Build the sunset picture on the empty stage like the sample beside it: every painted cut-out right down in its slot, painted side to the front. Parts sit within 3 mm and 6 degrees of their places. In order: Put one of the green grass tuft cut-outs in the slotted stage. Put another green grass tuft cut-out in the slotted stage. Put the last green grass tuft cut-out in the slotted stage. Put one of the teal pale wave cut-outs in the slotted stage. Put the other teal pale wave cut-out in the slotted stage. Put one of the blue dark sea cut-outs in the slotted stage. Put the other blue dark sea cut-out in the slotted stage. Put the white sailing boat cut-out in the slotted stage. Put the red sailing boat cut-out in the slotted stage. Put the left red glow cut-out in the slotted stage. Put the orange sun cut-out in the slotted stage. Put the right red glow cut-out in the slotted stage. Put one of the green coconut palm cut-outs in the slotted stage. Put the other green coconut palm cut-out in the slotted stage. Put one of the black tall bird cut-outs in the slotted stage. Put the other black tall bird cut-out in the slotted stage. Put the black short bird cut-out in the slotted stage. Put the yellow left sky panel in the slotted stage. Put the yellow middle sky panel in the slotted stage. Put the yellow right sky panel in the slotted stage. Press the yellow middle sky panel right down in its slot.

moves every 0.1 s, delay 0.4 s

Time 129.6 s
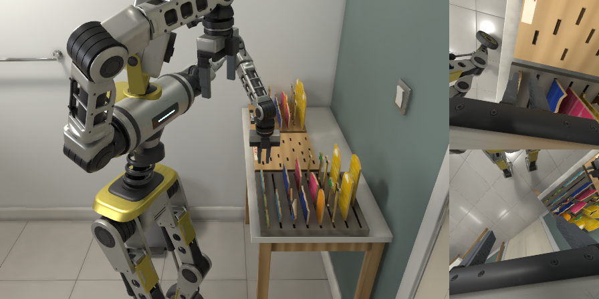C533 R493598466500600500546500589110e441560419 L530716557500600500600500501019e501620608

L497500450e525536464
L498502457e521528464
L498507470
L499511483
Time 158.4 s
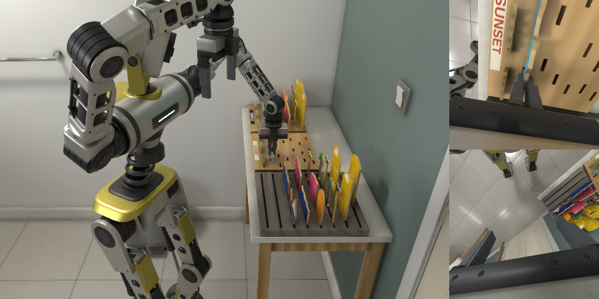C533 R493598466500600500546500589110e441560419 L541722584500600500600500501006e497616609

L500504500499499500500
L500505500
L499505500500500500500
L499506500
L500507500
L500506500
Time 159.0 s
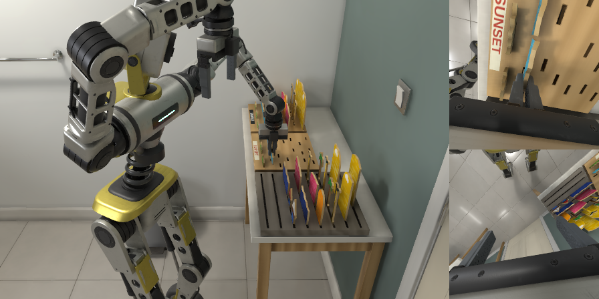C533 R493598466500600500546500589110e441560419 L541723583500600500600500501006e497616609

L500505500
L500505500
hold
L500501500500500500513
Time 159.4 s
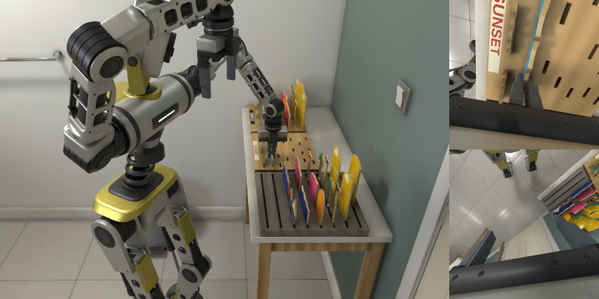C533 R493598466500600500546500589110e441560419 L541725583500600500600500501006e498618609

hold
hold
hold
hold
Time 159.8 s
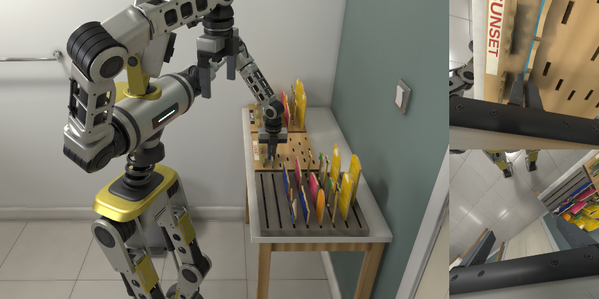C533 R493598466500600500546500589110e441560419 L541727583500600500600500501006e499619609

hold
L500493500
L500485499
L501476496
L502470491
L505472477
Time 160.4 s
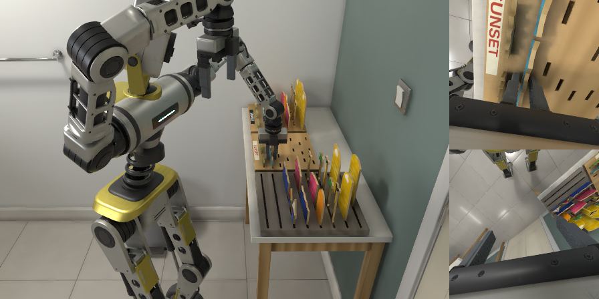C533 R493598466500600500546500589110e441560419 L541727583500600500600500501019e499619609

L508479464
L510485456
L511488452
L511491450
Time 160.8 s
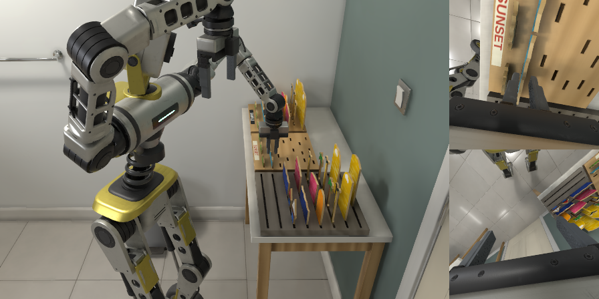C533 R493598466500600500546500589110e441560419 L541717582500600500600500501019e496614610

L511495450
L510498455
L508501463
L506506475
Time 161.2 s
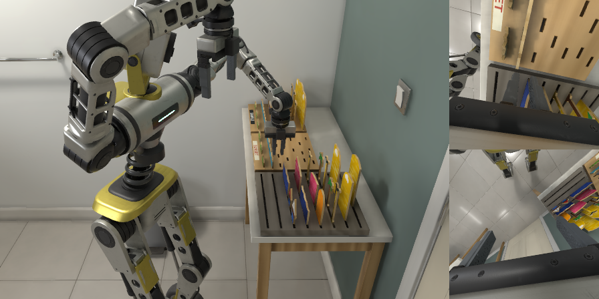C533 R493598466500600500546500589110e441560419 L545710564500600500600500501019e501620608

L503510486
L501507495
hold
hold
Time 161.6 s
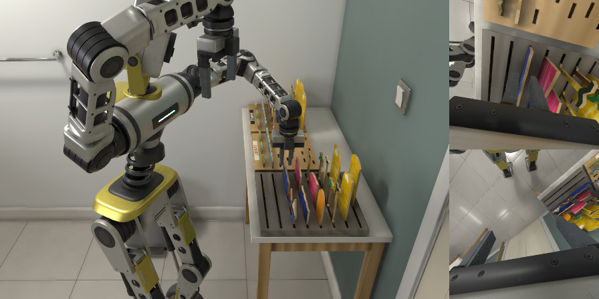C533 R493598466500600500546500589110e441560419 L550709545500600500600500501019e511634602

hold
hold
L499506500
L499513499
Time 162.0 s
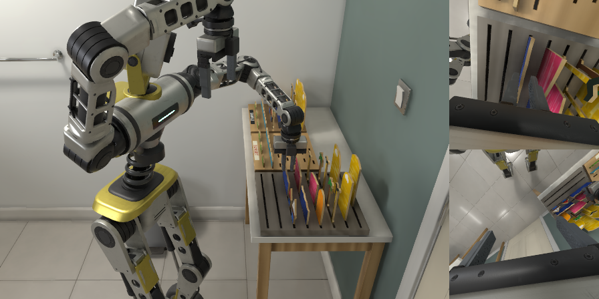C533 R493598466500600500546500589110e441560419 L551711541500600500600500501019e514637600

L500521499
L500525500
L500522500
L500514500
L500506500
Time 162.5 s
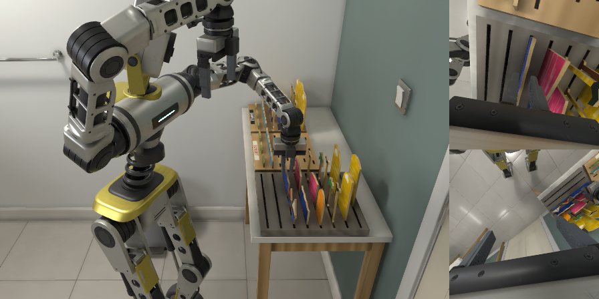C533 R493598466500600500546500589110e441560419 L551714541500600500600500501019e514638599

hold
hold
L500500500500500500481
hold
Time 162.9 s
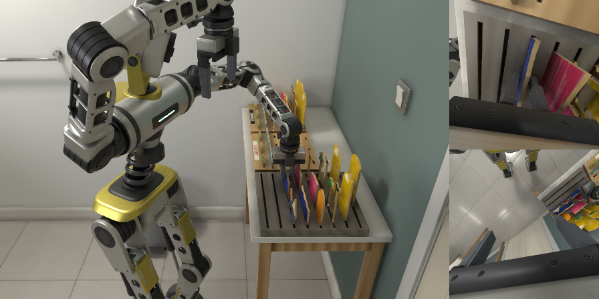C533 R493598466500600500546500589110e441560419 L551723541500600500600500501019e515642598

hold
hold
L500499500
L500493500
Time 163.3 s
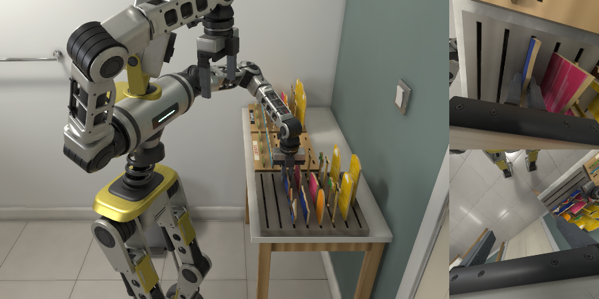C533 R493598466500600500546500589110e441560419 L551723541500600500600500501005e515642598

L500485500
L500478501
L500474505
L502479516
L503487529
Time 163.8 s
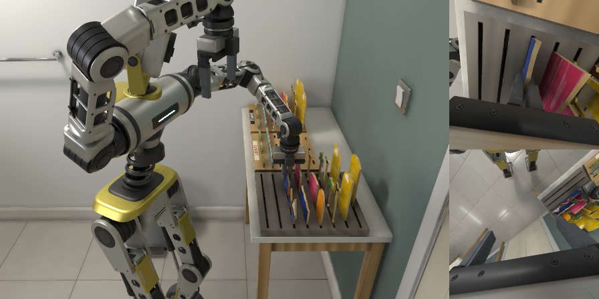C533 R493598466500600500546500589110e441560419 L551721541500600500600500501006e514641598

L504494542
L506499551
L507501555
L506502556
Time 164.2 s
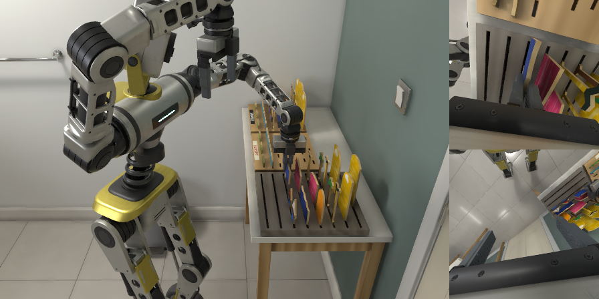C533 R493598466500600500546500589110e441560419 L551712546500600500600500501006e512636601

L506502557
L506502557e486486506
L506502556
L507502556
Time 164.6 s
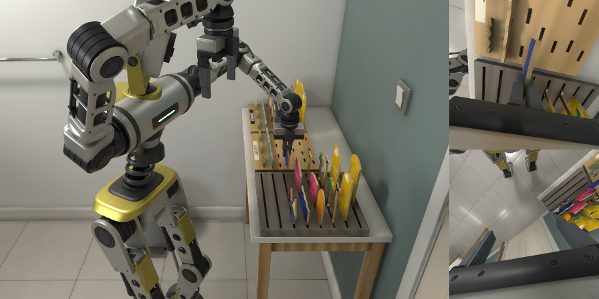C533 R493598466500600500546500589110e441560419 L553711568500600500600500501006e504624607

L506503556
L506503554
L505506545
L504509534
